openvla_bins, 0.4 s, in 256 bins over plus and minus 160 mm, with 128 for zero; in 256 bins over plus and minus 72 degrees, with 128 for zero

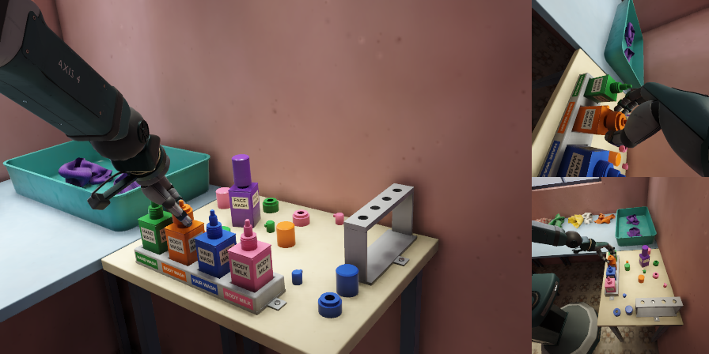R -147 63 860, 51 72 48, -38 -31 87, 38, tips 15 20 125, 24 73 126, 6 74 125. Base. Camera 1269, -7 -93 -35

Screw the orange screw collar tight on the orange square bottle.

128 128 128 129 126 124 102 128 128 128 128 128 128 128 128 128 128 128 128
